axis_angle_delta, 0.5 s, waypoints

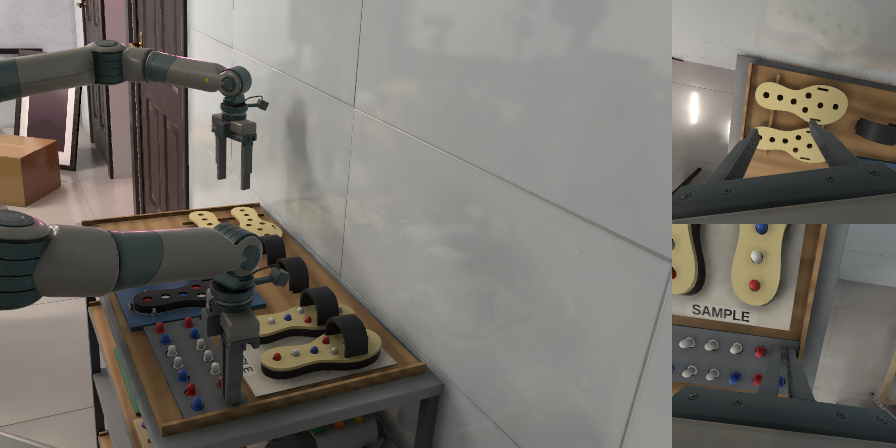R 489 -557 32, 0 0 -100, -1 -100 0, 12. L 745 180 136, 0 0 -100, 32 -95 0, 90. Base. Camera 173 -1457 726, 44 81 -38, 89 -45 7

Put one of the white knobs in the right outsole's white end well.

right position: 1.4 4.9 4.0; rotation: -0.29 0.19 0.94 0.8; gripper: 0.0
left position: 0.0 0.0 0.0
base: 0.0 0.0 0.0
